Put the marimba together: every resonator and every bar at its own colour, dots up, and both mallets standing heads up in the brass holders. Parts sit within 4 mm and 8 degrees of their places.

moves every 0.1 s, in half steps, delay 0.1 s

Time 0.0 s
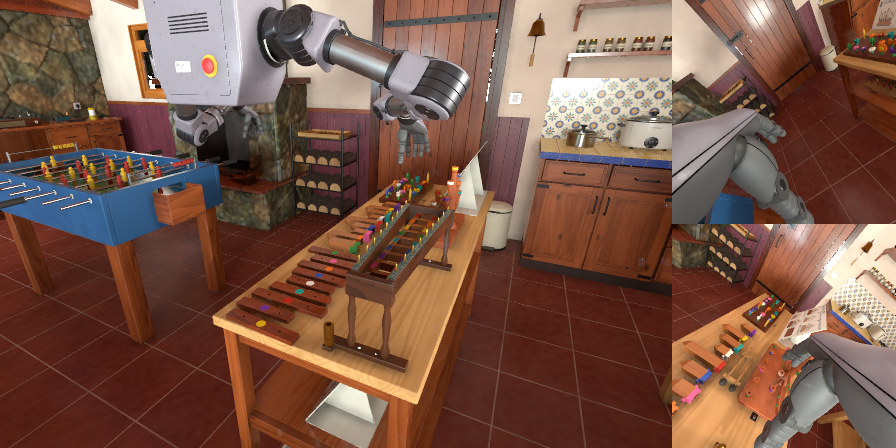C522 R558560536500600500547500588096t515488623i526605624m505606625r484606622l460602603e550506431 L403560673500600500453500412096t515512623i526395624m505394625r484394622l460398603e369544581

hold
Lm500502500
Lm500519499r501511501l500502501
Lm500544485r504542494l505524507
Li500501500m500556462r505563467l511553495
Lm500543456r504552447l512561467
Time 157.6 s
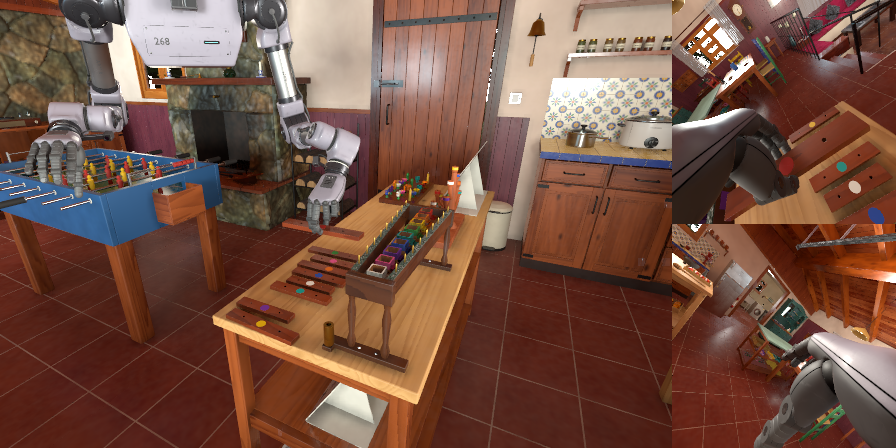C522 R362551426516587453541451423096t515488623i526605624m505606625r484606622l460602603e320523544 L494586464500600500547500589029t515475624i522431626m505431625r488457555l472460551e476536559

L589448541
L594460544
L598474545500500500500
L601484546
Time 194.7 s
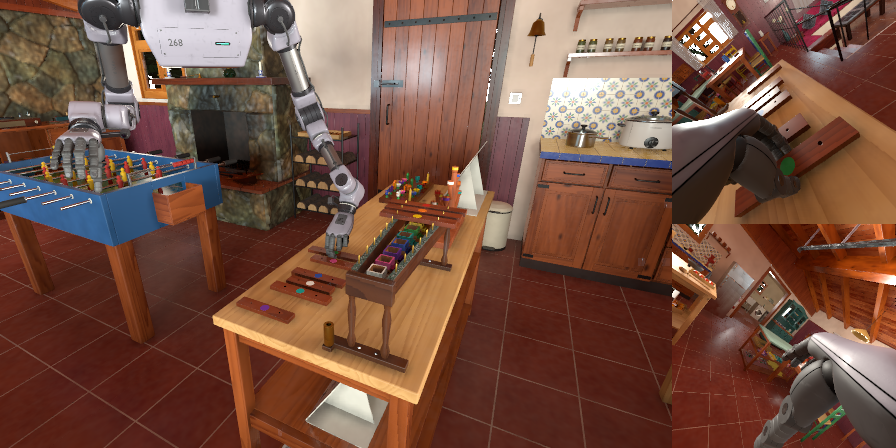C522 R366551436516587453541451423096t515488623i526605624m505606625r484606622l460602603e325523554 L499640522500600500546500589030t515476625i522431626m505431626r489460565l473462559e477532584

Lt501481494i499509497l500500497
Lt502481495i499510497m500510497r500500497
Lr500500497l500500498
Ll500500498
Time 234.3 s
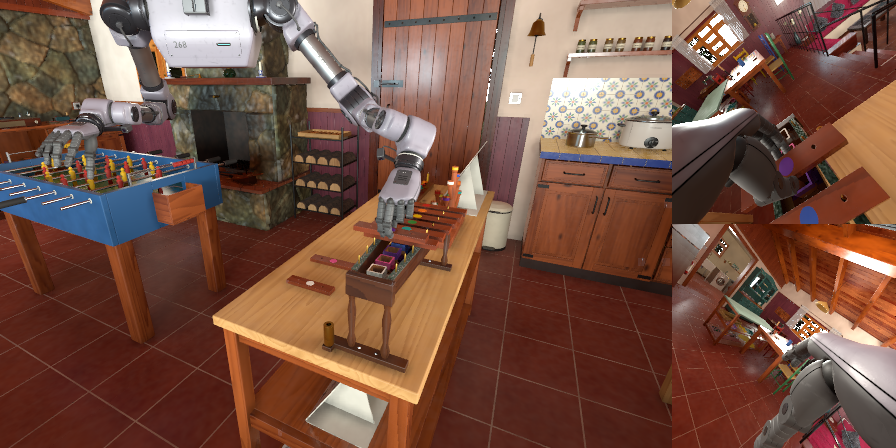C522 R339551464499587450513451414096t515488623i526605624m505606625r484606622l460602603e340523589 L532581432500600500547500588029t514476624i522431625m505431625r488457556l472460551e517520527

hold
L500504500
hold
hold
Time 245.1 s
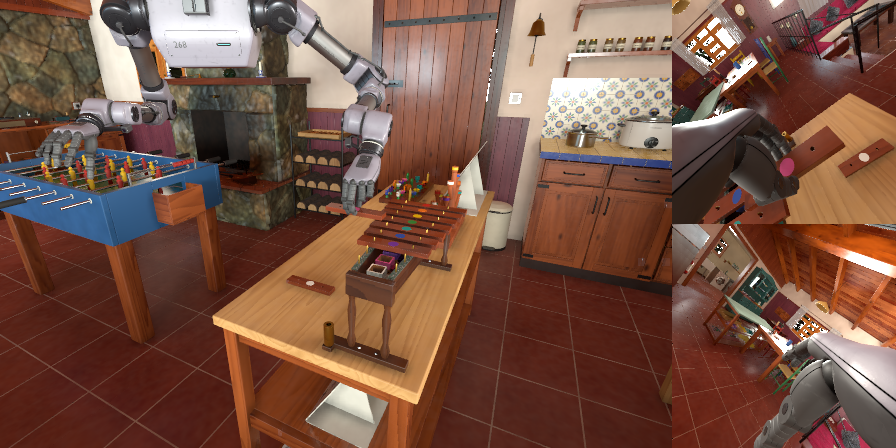C522 R339551464499587450513451414096t515488623i526605624m505606625r484606622l460602603e340523589 L514579460499600501547500588029t515476624i522431625m505432625r488458556l472460551e526511556

L534500401
L533500402
L531500409
L529502416
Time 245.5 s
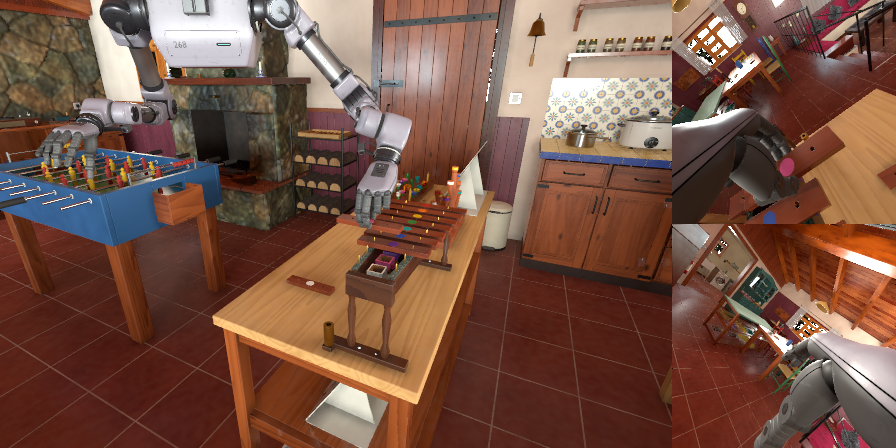C522 R339551464498587450513451414096t515488623i526605624m505606625r484606622l460602603e340523589 L521579437499600500547500588029t515476624i522431625m505432625r488458556l472460551e516522535

L526504425
L523506436
L516508453
L510512472
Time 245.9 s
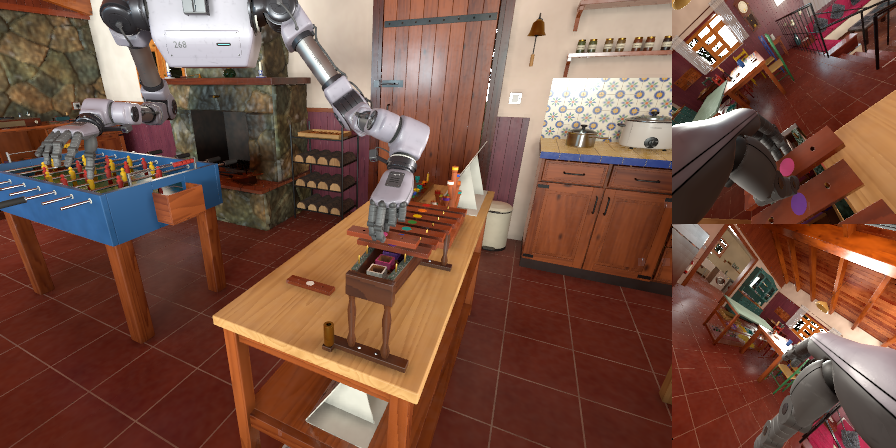C522 R339551464499587450513451414096t515488623i526605624m505606625r484606622l460602603e340523589 L526580424499600500547500588029t515476624i522431625m505432625r488458556l472460551e510522517

L505512490
hold
hold
hold
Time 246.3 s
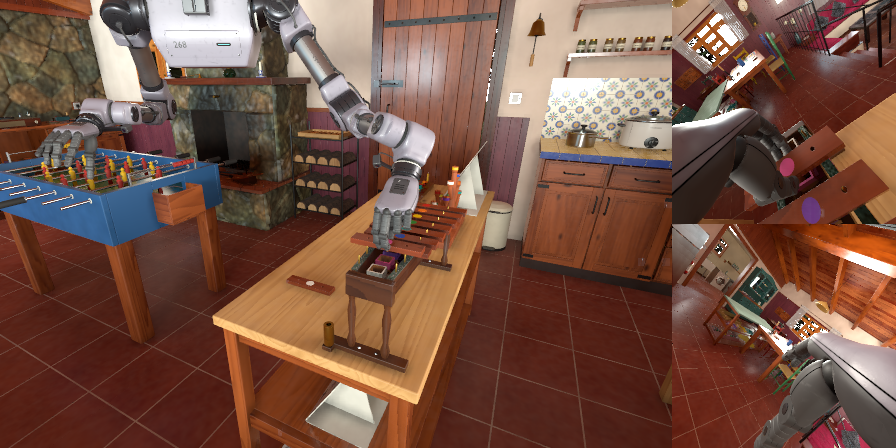C522 R339551464499587450513451414096t515488623i526605624m505606625r484606622l460602603e340523589 L526582421500600500547500588029t515476624i522431625m505432625r488458556l472460551e509522515

L500502500
L499504499499502501500
L497508497500504503500
L499510499
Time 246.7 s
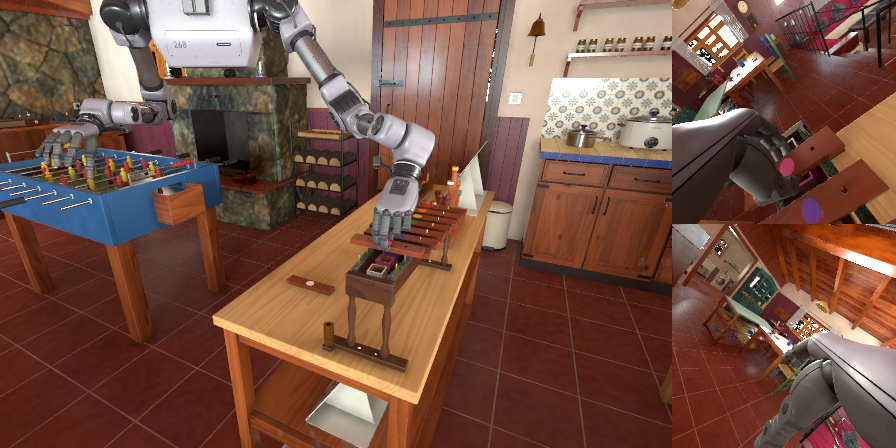C522 R339551464499587450513451414096t515488623i526605624m505606625r484606622l460602603e340523589 L526583421499600500548500587029t515476624i522431625m505432625r488458556l472460551e509522514

L500510500
L500510500
L501510499
L501512499
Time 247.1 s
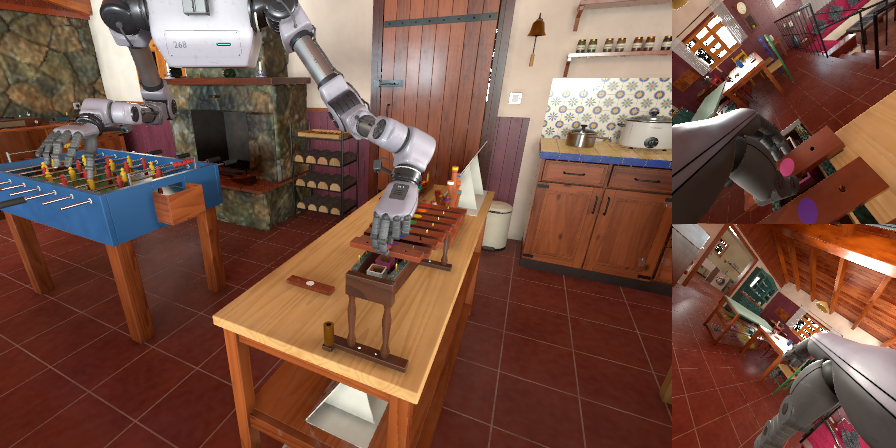C522 R339551464499587450513451414096t515488623i526605624m505606625r484606622l460602603e340523589 L526585421499600500548500587029t515476624i522431625m505432625r488458556l472460551e508522513

L500512500
L500512500
L500510500
L500508500
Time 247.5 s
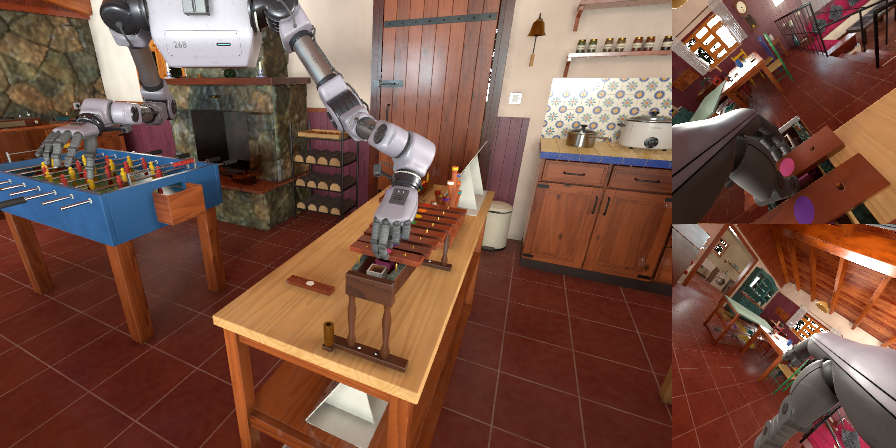C522 R339551464499587450513451414096t515488623i526605624m505606625r484606622l460602603e340523589 L526588421499600500548500587029t515476624i522431625m505432625r488458556l472460551e507523512

L500506500
L500506500
Lt502483496m500508498r500499499l500499500
L500500500
hold
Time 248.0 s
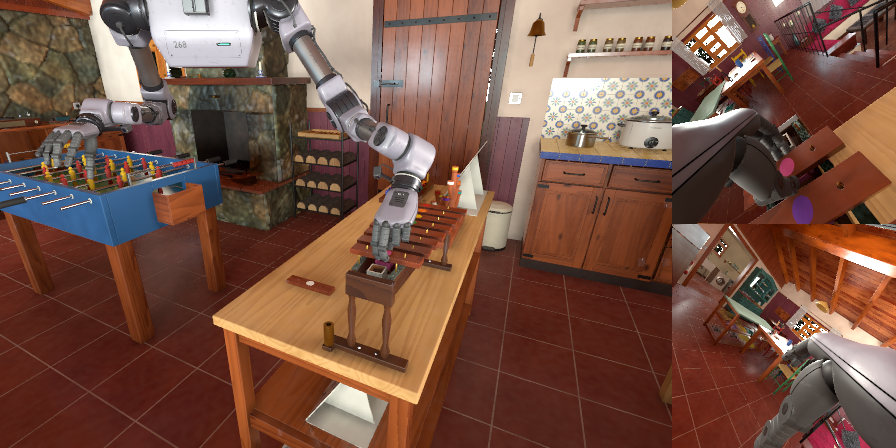C522 R339551464499587450513451414096t515488623i526605624m505606625r484606622l460602603e340523589 L526588421499600500548500587029t515476624i522432625m505432625r488457556l472459551e507523512

L500500500
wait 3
Lt501488498i500506499m500506499
Lt500497500i500502500m500502500
Lt500501500i500499500m500499500
hold
Li500499500m500499500
Lt500501500i500499500m500499500
Lt500503500i500497500m500497500
hold
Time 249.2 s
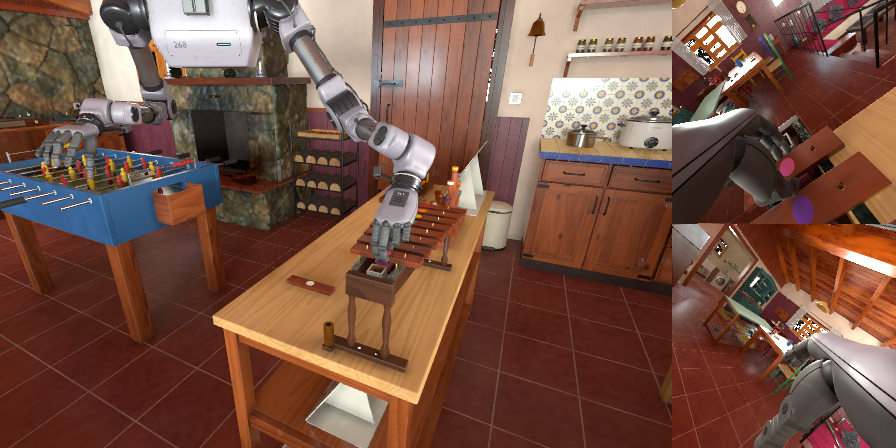C522 R339551464499587450513451414096t515488623i526605624m505606625r484606622l460602603e340523589 L526588421499600500548500587034t515478624i523429625m505429626r488457555l472459551e507523512

Li500499500
hold
L499498501t500502500
L499486501
L497474506
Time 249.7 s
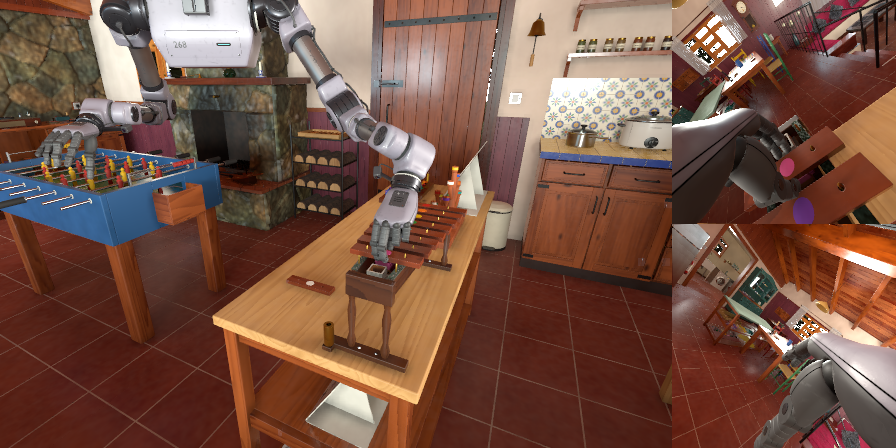C522 R339551464499587450513451414096t515488623i526605624m505606625r484606622l460602603e340523589 L526587421499600500548500588037t515480624i523428625m505427626r488457555l472459551e507523513

L483460523t501500500r500501502l500501502
L464458544t500499500i500499500r500502506l501502505
L443478565r500503507l501503505
L432500576t500501500i500498500m500499500r500502507l501502506
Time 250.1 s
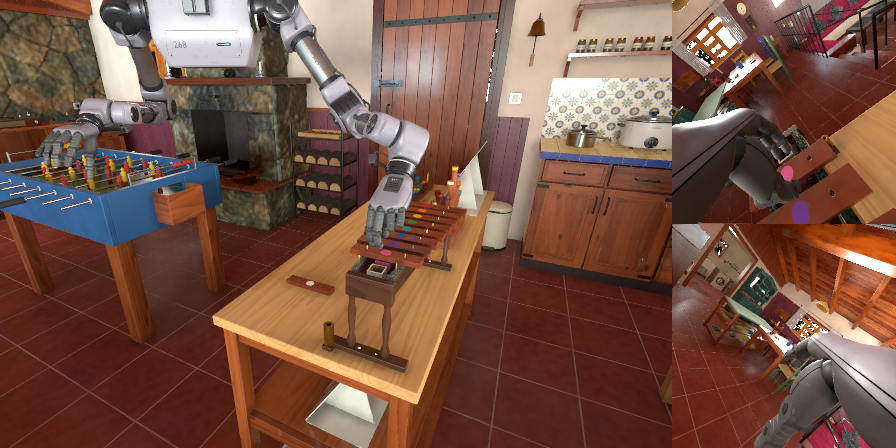C522 R339551464499587450513451414096t515488623i526605624m505606625r484606622l460602603e340523589 L521580427500600500548500588038t515480624i523427625m505427626r488459559l473461554e511525527

L427516580t500501500r500501505
L430526580500498500500l500500503
L431538579r500500502
L433548575l500500501
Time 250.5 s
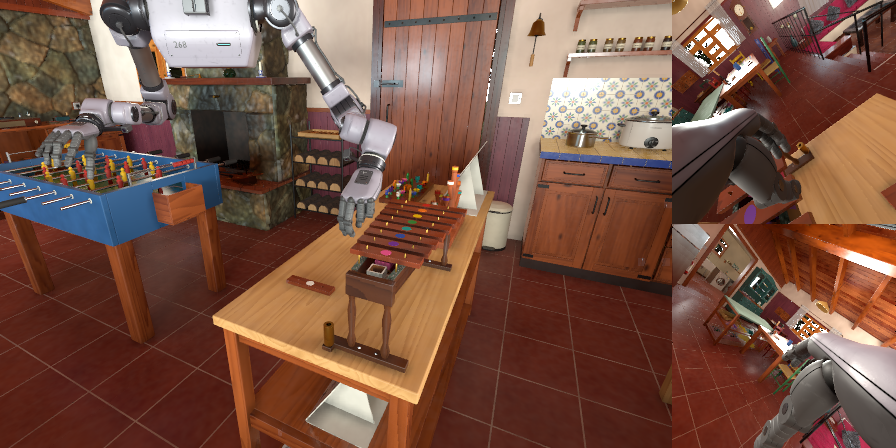C522 R339551464499587450513451414096t515488623i526605624m505606625r484606622l460602603e340523589 L506584444500600500547500588040t515481624i523426625m505426626r489460565l473463559e507528547

L436558569
L443566563
L449576560
L454582556
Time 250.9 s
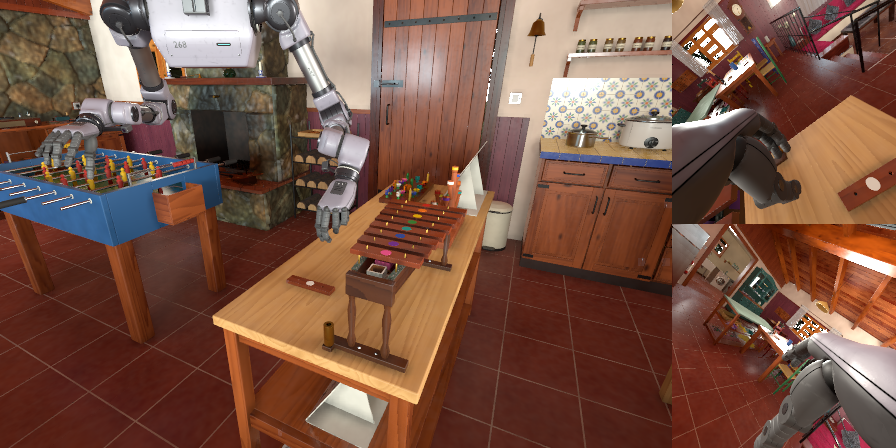C522 R339551464499587450513451414096t515488623i526605624m505606625r484606622l460602603e340523589 L492599461500600500547500588040t515481624i523426625m505426626r489460566l473463559e495533559

L454584550
L457586548
L461586544
L469580537500498500500
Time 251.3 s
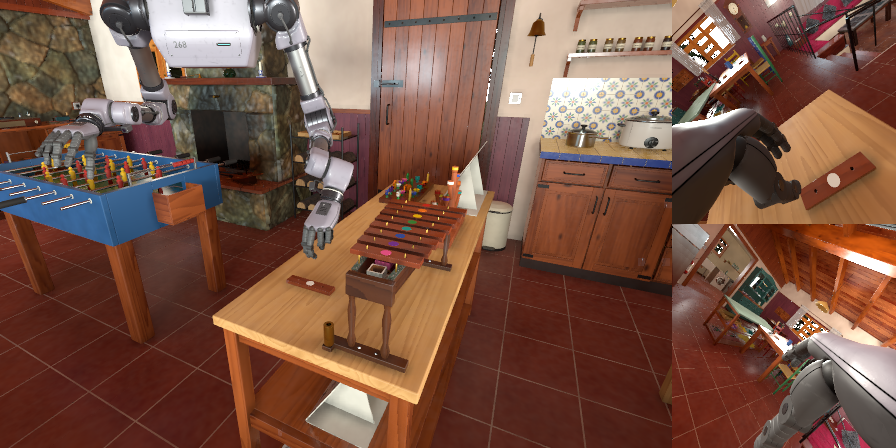C522 R339551464499587450513451414096t515488623i526605624m505606625r484606622l460602603e340523589 L484615470500600500548500588040t515481624i523426625m505426626r489460566l473463559e482536564

L481566523
L491552511
L499532501
L500518500
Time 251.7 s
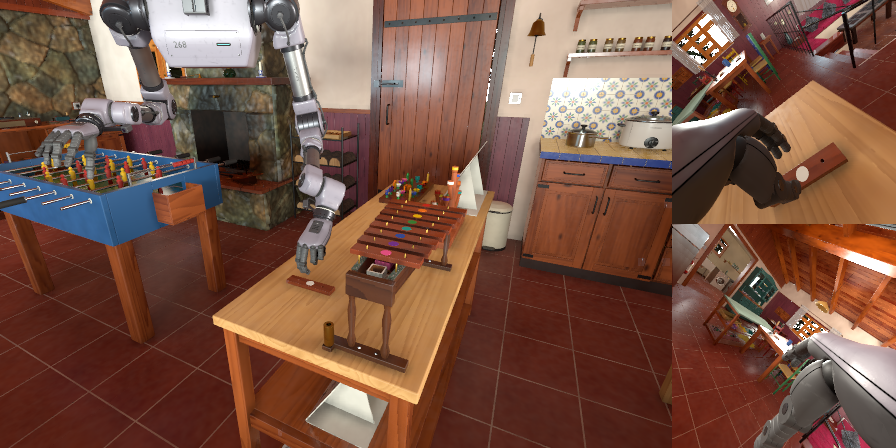C522 R339551464499587450513451414096t515488623i526605624m505606625r484606622l460602603e340523589 L480628474500600500547500588040t515481624i523426625m505426626r489460566l473463559e477538561

hold
L500502500
hold
hold
L500502500
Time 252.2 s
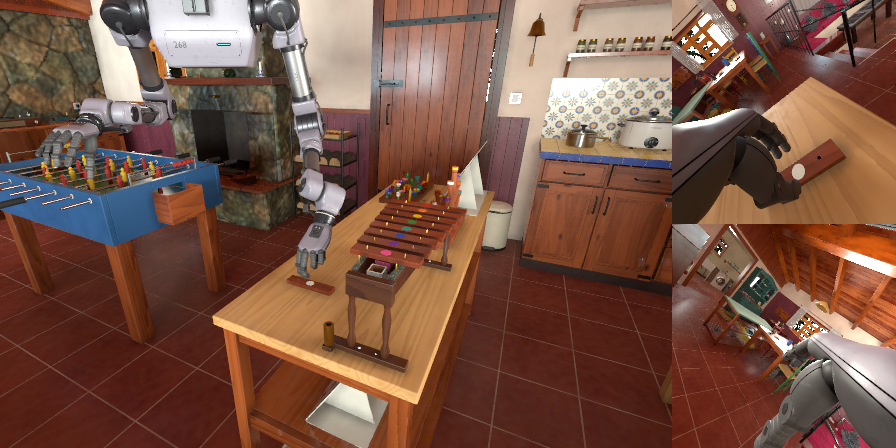C522 R339551464499587450513451414096t515488623i526605624m505606625r484606622l460602603e340523589 L480630474500600500547500588040t515481624i523426625m505426626r489460566l473463559e477538561

L499510499
L500522497501502499500
L499534496
L499540496
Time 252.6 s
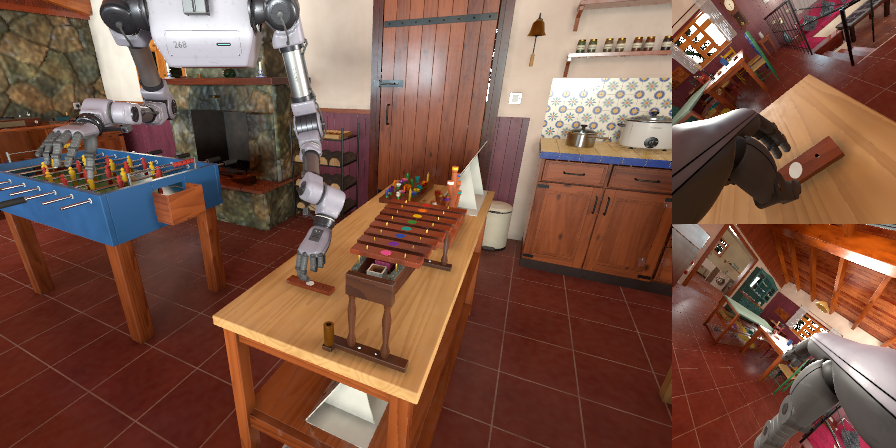C522 R339551464499587450513451414096t515488623i526605624m505606625r484606622l460602603e340523589 L480634474500600501548499588040t515481624i523426625m505426626r489460566l473463559e476539557

L499534499
L500522500
L500510500
hold
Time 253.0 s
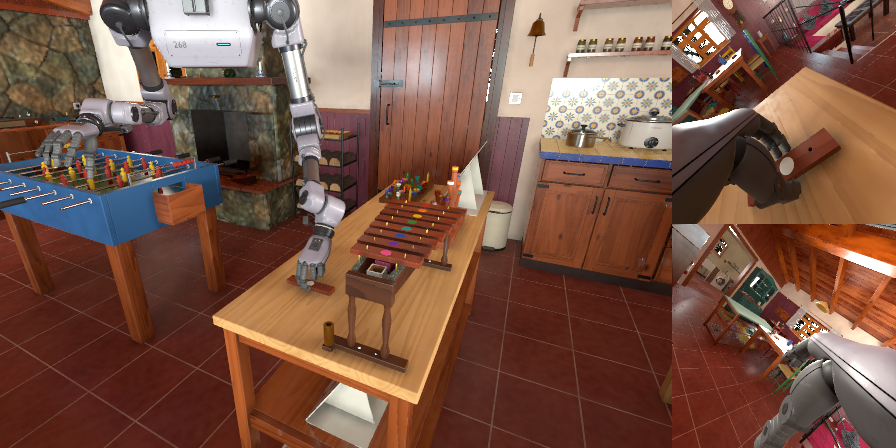C522 R339551464499587450513451414096t515488623i526605624m505606625r484606622l460602603e340523589 L480639473500600500548499588040t515481624i523426625m505426626r489460566l473463559e476540553

L500500500
Lt500499500i500502500m500503499
Lt500495500i500505500m500506499
hold
Li500505500m500505500
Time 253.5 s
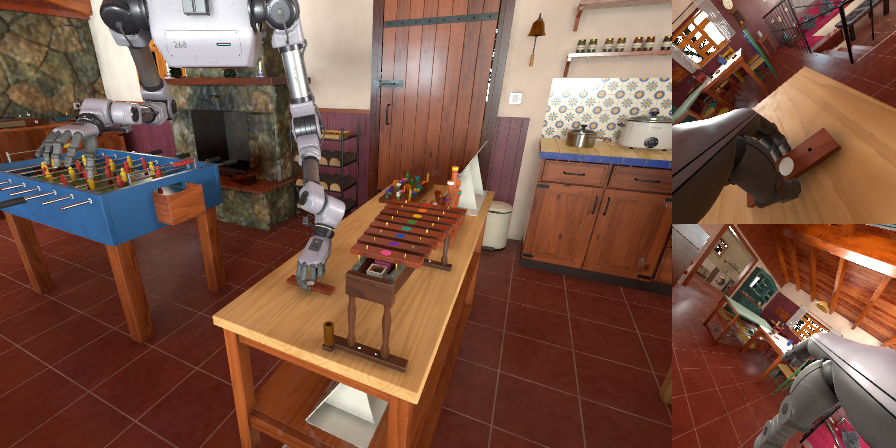C522 R339551464499587450513451414096t515488623i526605624m505606625r484606622l460602603e340523589 L480639474500600500548499588033t515478624i523430625m505430625r489460566l473463559e476540553

Lt500501500i500505500m500499500
Lt500499500i500501500m500501500
Lt501493499i500502499m500503499r500500499l500500499
Lt501485497i500505498m500506498r500500497l500500498
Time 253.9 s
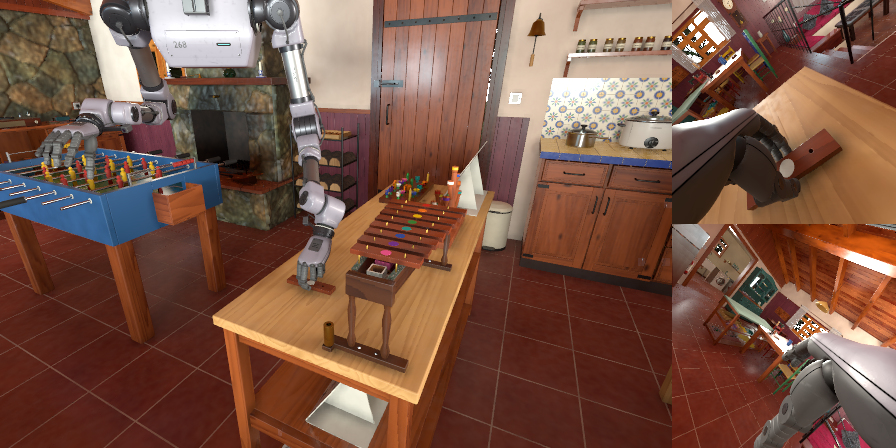C522 R339551464499587450513451414096t515488623i526605624m505606625r484606622l460602603e340523589 L480639474500600501548499588032t515478624i522431625m505431625r489460566l473463559e476540553

Lt502482496i499508498m500508498l500500497
Lm500508497r500500497
Li499509498r500500497l500500498
Lm500508497l500500498
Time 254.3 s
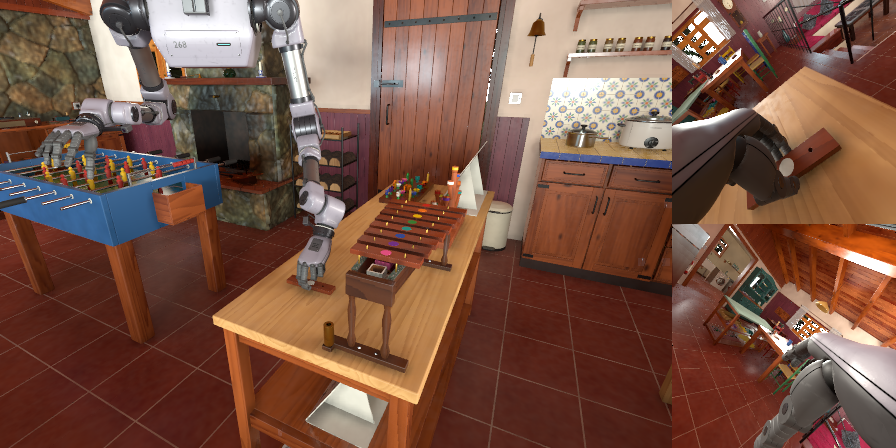C522 R339551464499587450513451414096t515488623i526605624m505606625r484606622l460602603e340523589 L480639474500600501548499588029t515476624i522432625m505432625r489460562l473463556e476540553

Lt501483496r500500497l500500498
L501498499r500499497l500500498
L501488499
L501474499r500499498l500499498
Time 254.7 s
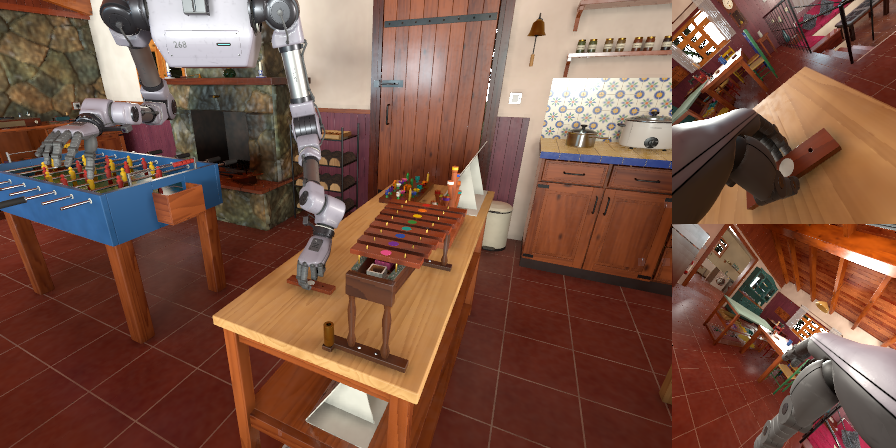C522 R339551464499587450513451414096t515488623i526605624m505606625r484606622l460602603e340523589 L480638473500600500548499588029t515476624i522432625m505432625r488459558l473463554e476540554

L501450499
L505426493r500499498l500499498
L509410489
L512400484
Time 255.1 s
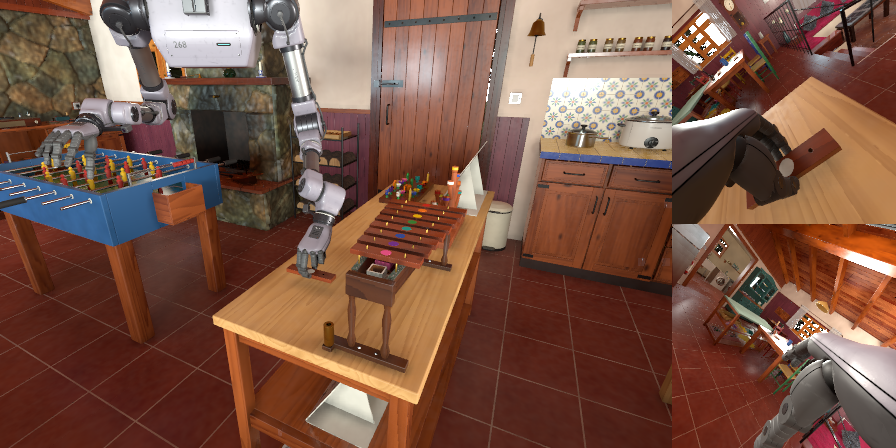C522 R339551464499587450513451414096t515488623i526605624m505606625r484606622l460602603e340523589 L481624472501600500548499588029t515476624i522432625m505432625r488458556l473461552e478538561

L511398482r500499499l500499499
L512396481
L515402475
L520402468
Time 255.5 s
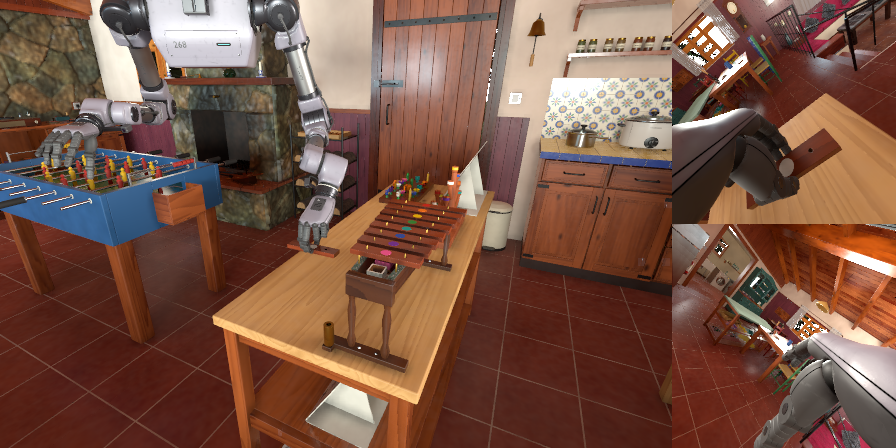C522 R339551464499587450513451414096t515488623i526605624m505606625r484606622l460602603e340523589 L483602468501600500547499588029t515476624i522432625m505432625r488457556l472461551e486535565

L527408456
L533418448
L543430434
L549444426
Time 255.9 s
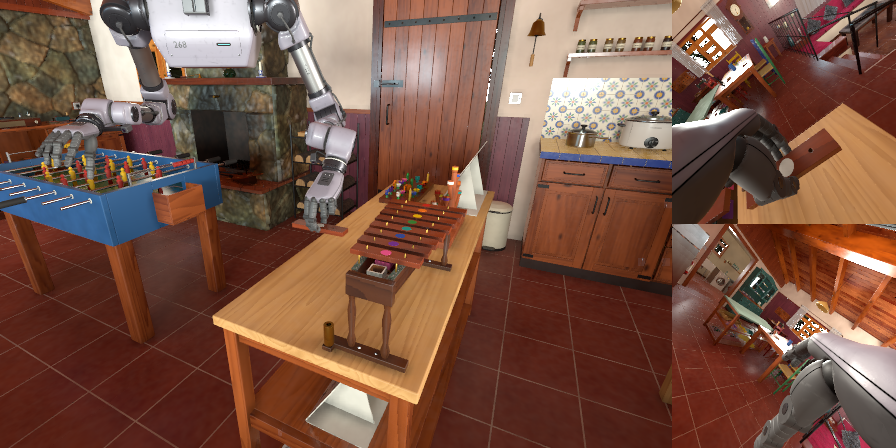C522 R339551464499587450513451414096t515488623i526605624m505606625r484606622l460602603e340523589 L490585457501600500548499588029t515476624i522432625m505432625r488457556l472461551e498532557

L553460419
L555476417
L556488413499498501500
L556494413
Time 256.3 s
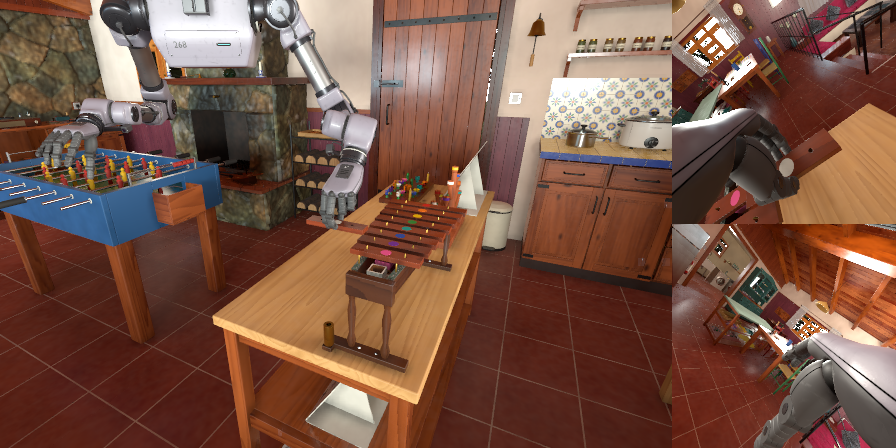C522 R339551464499587450513451414096t515488623i526605624m505606625r484606622l460602603e340523589 L504579437499600501547500588029t515476624i522432625m505432625r488457556l472461551e505530539

L556498416499500499500
L552500420
L547502427
L544504430
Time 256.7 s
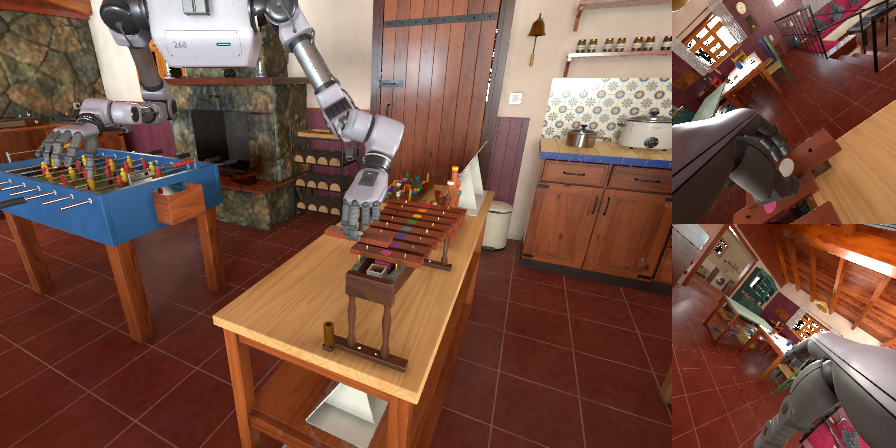C522 R339551464499587450513451414096t515488623i526605624m505606625r484606622l460602603e340523590 L513579422499600500547500588029t515476624i522432625m505432625r488457556l472461551e504527519

L539504439
L533508451
L520510468
L508512485
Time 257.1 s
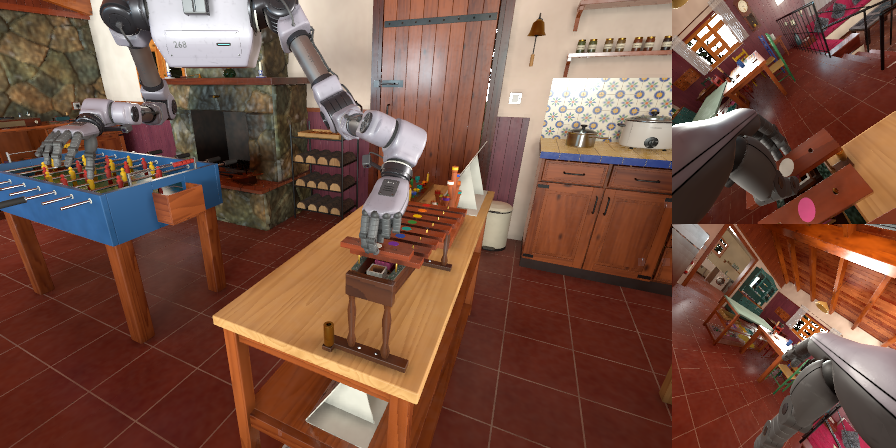C522 R339551464499587450513451414096t515488623i526605624m505606625r484606622l460602603e340523589 L520580411500600500547500588029t515476624i522432625m505432625r488457556l472461551e502522504

L502510496
hold
L501500501
hold
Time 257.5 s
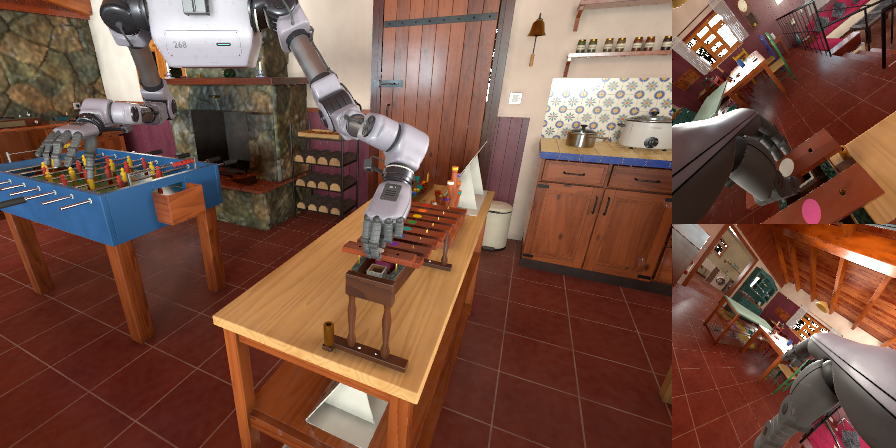C522 R339551464499587450513451414096t515488623i526605624m505606625r484606622l460602603e340523589 L520581410500600500547500588029t515476624i522432625m505432625r488457556l472461551e502522503

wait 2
L499502499
L497506497501500499500
L497508497
L497510497501500499500
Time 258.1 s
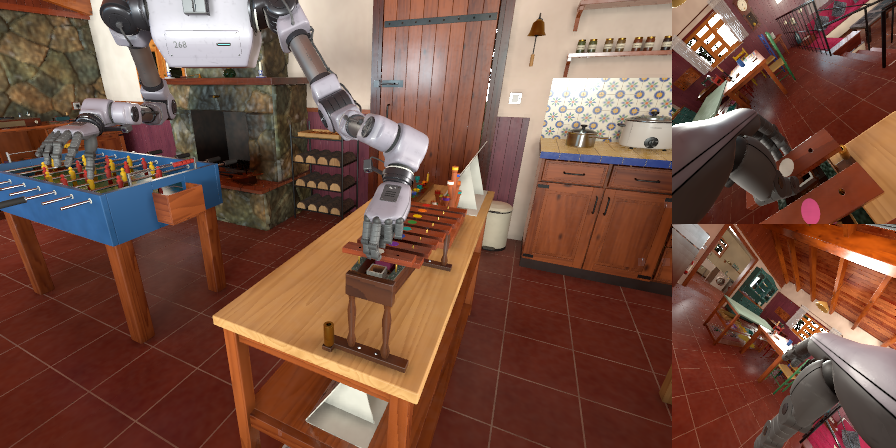C522 R339551464499587450513451414096t515488623i526605624m505606625r484606622l460602603e340523589 L520582410501600501547499588029t515476624i522432625m505432625r488457556l472461551e501522502

L499512499
L499512499
L500510500
L500510500
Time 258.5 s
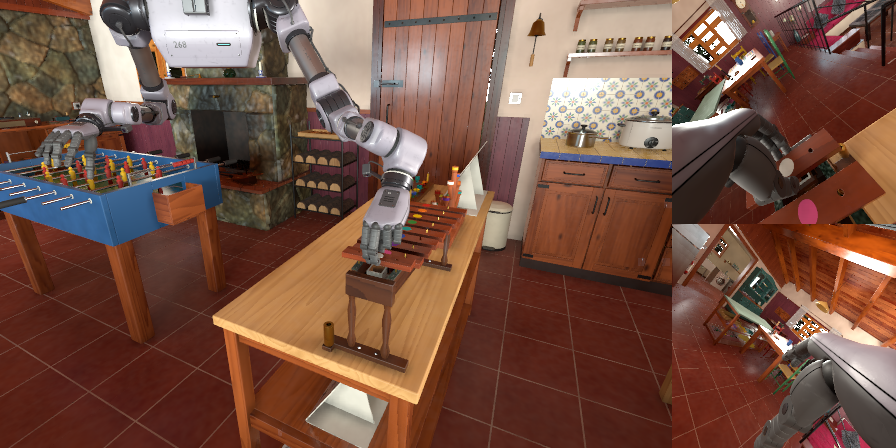C522 R339551464499587450513451414096t515488623i526605624m505606625r484606622l460602603e340523589 L520585410501600501547498588029t515476624i522432625m505432625r488457556l472461551e500521501

L500510500t503483496m500508498l500499500
L500510500
L500510500
L500510500
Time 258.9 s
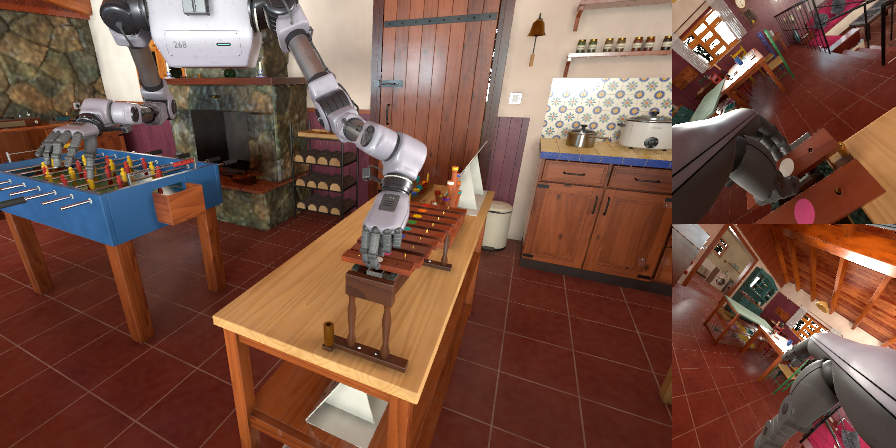C522 R339551464499587450513451414096t515488623i526605624m505606625r484606622l460602603e340523589 L520587410501600501547499588029t516476624i522432625m505432625r488457556l472460551e499521500

L500508500
hold
L500502500
hold
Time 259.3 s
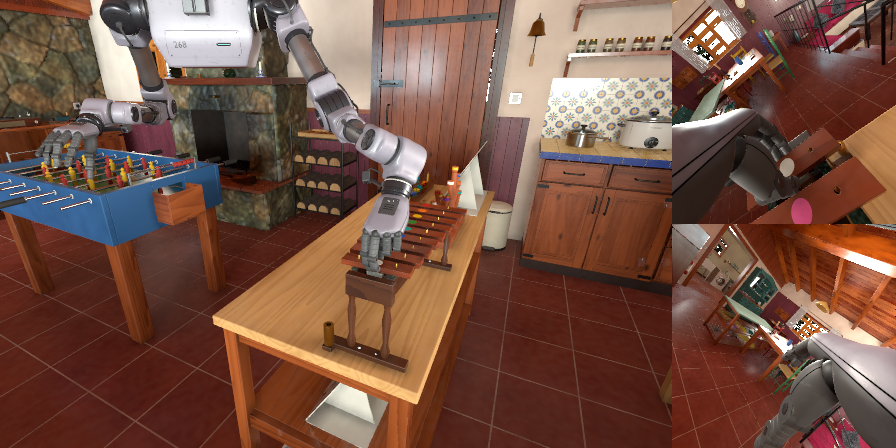C522 R339551464499587450513451414096t515488623i526605624m505606625r484606622l460602603e340523589 L520588410501600501547499588029t516476624i522432625m505432625r488457556l472460551e499521500

hold
Rm500499500
Rm500485500r501492501l500499501
Rm500453485r503462496l504480506 Lt501483495
Ri500499500m500444465r505437470l511449498
Rm500456453r504446450l512438471
Rm500481463r502471453l508458452
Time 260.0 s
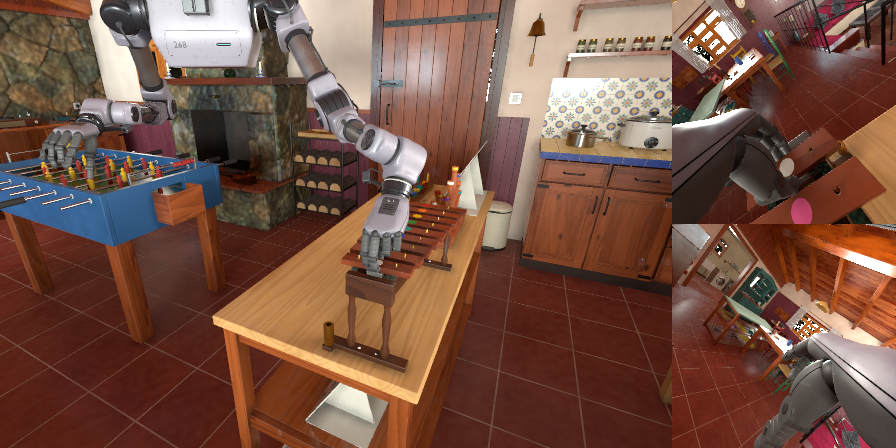C522 R339551464499587450513451414076t515488623i526604625m505554602r488554607l468566608e340523589 L520588410501600501547499588029t516476624i522432625m505432625r488457556l472460551e499521500

Rr500495472l503484461
hold
Rr500501495l500500495
Rr500500498l500501497 L500502500t500491498i500504499m500504499
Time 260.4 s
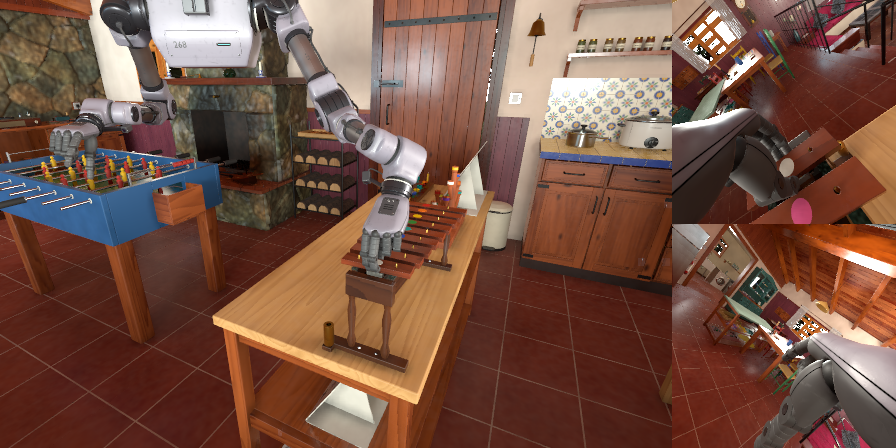C522 R339551464499587450513451414071t515488623i526604624m505543575r489540567l473537562e340523589 L520588410501600501547499588029t516476624i522432625m505432625r488457556l472460551e499521500

Lt500501500i500501500m500501500
Li500499500m500499500
Li500499500
Lt500500499i500499500m500499500
Lt500501500i500499500m500499500
Lt500503500i500497500m500497500
hold
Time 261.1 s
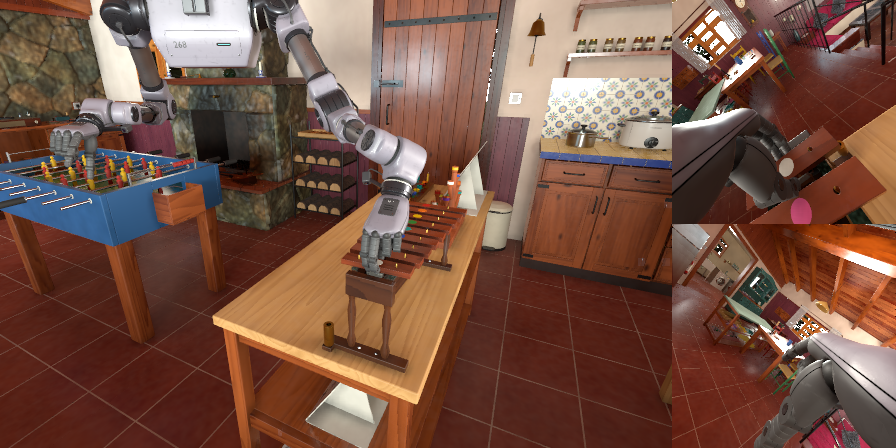C522 R339551464499587450513451414071t515488623i526604624m505543575r489540566l473538560e340523589 L520589410501600501547498588034t515479624i523429625m505430625r488457556l472460551e499521500

R500502503501498501500t500503501i499492501 L500494500
R500506508504498502500t500507501i499489501 L500480500t500502500
R501518516511494503500t500510501i499487501 L500458503m500499500r500501502l500501502
R502534523518490505500t500511500i499489500 L497430506t500499500r500501505l500501504
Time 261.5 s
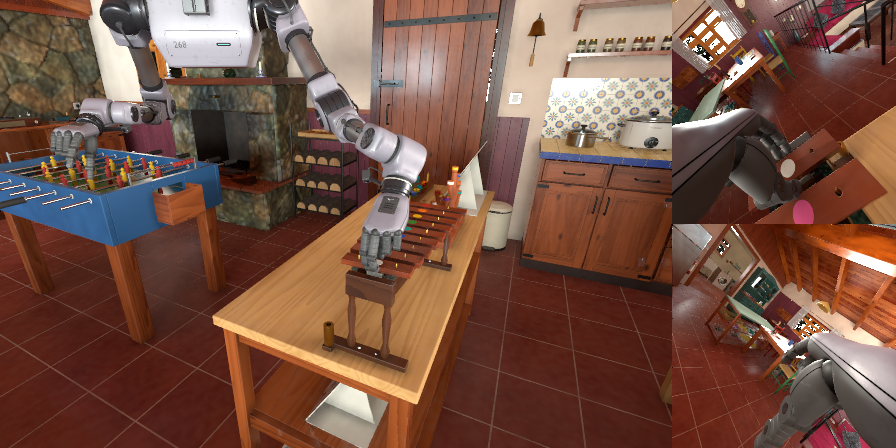C522 R339552466499588452514453413062t515493624i525595626m505543575r489540566l473538560e338522590 L520586410501600501547498588038t515481624i523427625m505428625r488457556l472460551e500522502

R502548528524486505500t500510500i499489500 L478428517497496497500m500499500r500501505l500501504
R501556534528484507500t500510500i499489500 L450450543493492493500i500499500r500501505l500501505
R500562535529482508500t500511500i499489500 L425470566489488491500t500498501i500503500m500504500r500502506l500502505
R501562534528482507500t500512500i499489500 L420480576486486494500t500496501i500505500m500505500r500501505
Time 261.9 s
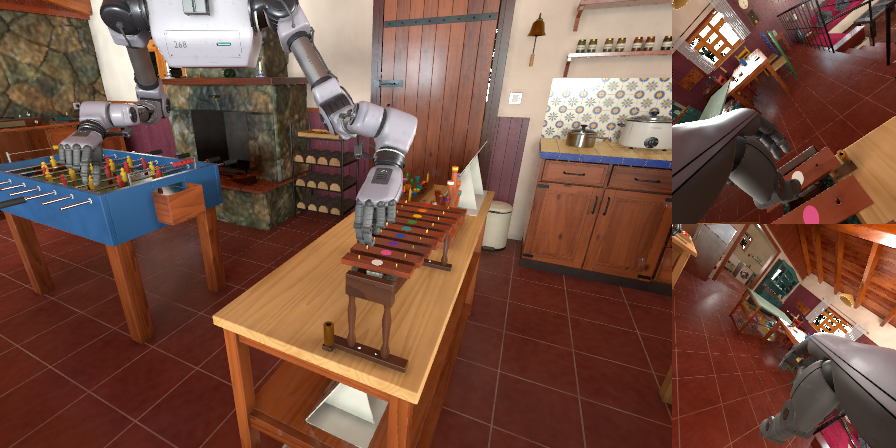C522 R339563473499595469526470408042t515505624i524582626m505543575r489540566l473538560e332521590 L513573416505600498544500590038t515480624i523427625m505427625r489459562l473461556e501529519

R502556528525484507500t500511500i499489500 L419482580482486498500m500505500
R500544524521488505500t500510500i500495500 L421484586480486502500t500495500i500505500m500505500l500500501
R501532518515490505500t500508500i500496500 L427486589479484503500t500494500i500505500m500505500
R501522510511494503500t499500500 L431486590476484506500t500494500i500505500m500505500
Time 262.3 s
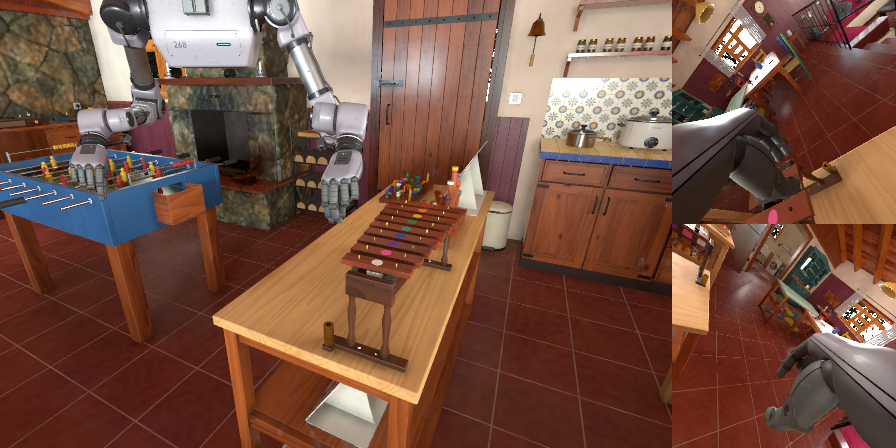C522 R340575479496599486538488408022t515519624i523571626m505543575r489540566l473538560e330522588 L495568435508598483532514594025t515474625i522434625m505434626r489460566l473462559e493536545

R501512504t500504499i499489498m500500498r500500499l500500499 L436486593474484507500t500495500i500505500m500505500
R501504501t500499500i500499500m500500499r500500499 L442484599471482510500t500495500i500505500m500505500
Rt500504500r500501500 L452478598471482510500t499494500i500505500m500506500
Rt500506499i500498499r500500499 L463468593473482512500t499494500i500505500m500506500
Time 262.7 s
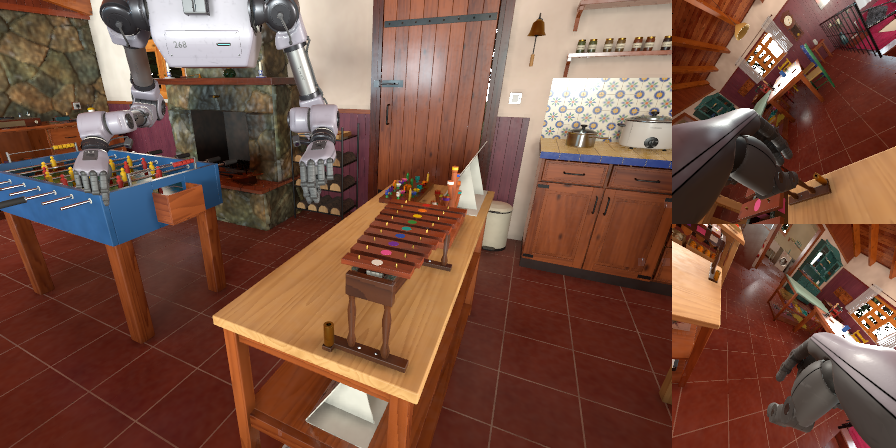C522 R340577480496599489538491408019t515521624i522567625m505543574r489540565l473538559e331523588 L482563455506593464518534592012t515468625i522440625m505441626r489460566l473462560e479533575

R501500499500498500500t501516497i499486496m500500497r500500497l500500498 L475456577476484509500t500494500i500505500m500506500
Rt500501500i500502500m500500501r500499500l500500501 L483450562481488506500t500494500i499505500m500506500
Rt500497501m500500501l500500501 L491456541486492505500t500494500i499506500m500505500
L498470524491494502500i500504500m500501500
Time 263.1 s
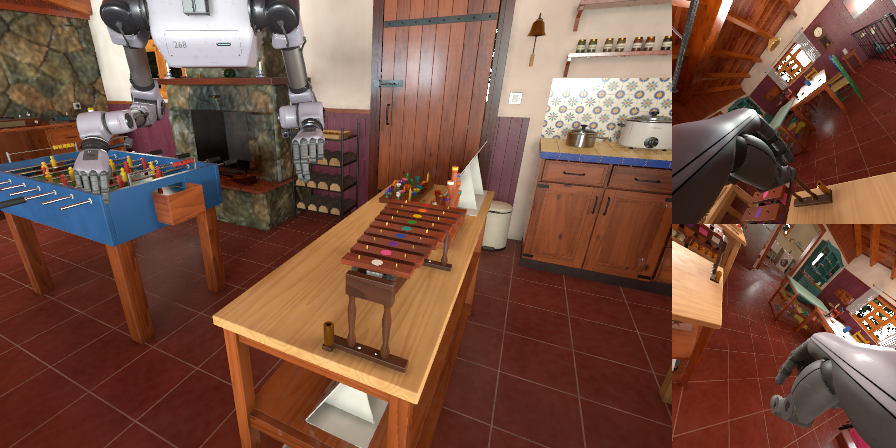C522 R340577480496599489539491408012t515527623i522565625m505543574r489540565l473537559e330523587 L479553468505587452508548587000t515461625i521446626m505448626r489460566l473462560e469525592

R500500500 L498484513496498501500t501493498i500504499m500504499l500500499
Lt501488496i499507498m500506497r500500497l500500498
Lt502483493i499509496m500509495l500500497
Lt501492497i500505498m500504498r500500497
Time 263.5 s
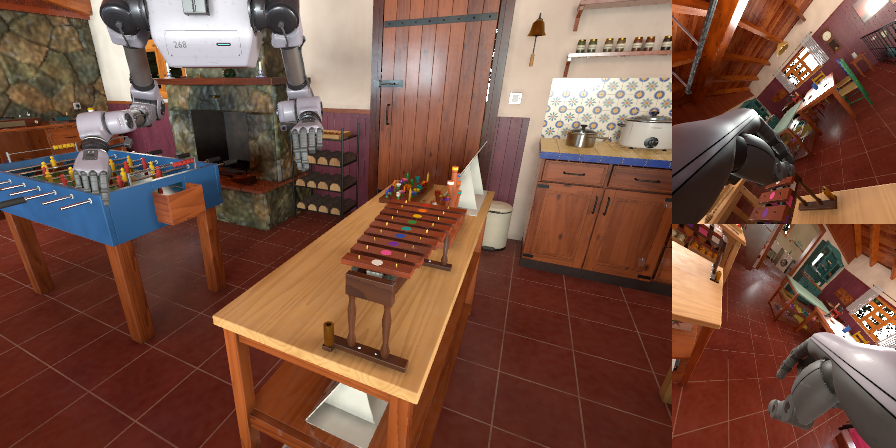C522 R340577480496599489539491408017t515524624i522569625m505543574r489540566l473538560e330523587 L478551470505587450507550587000t515457624i521448626m505450625r489460564l473462558e468523594

Lt501497499i500502499m500501500r500500497l500500498
Lt501497499i500503499m500501500r500500497l500500498
Li500503499r500499498l500499498 B500502499
Lt500497499i500503499m500501499 B500507497
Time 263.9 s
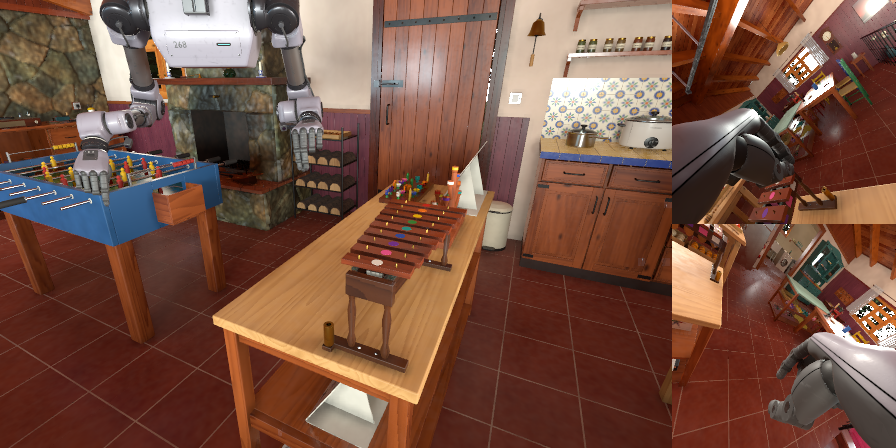C522 R340577480496599489539491408017t515524624i522569625m505543574r489540566l473538560e331523587 L478551470505587450507550587000t515458624i521448626m505450625r489460561l473462555e469523594

B499514495
B499520492
Lm500502499 B498526490
B498532487
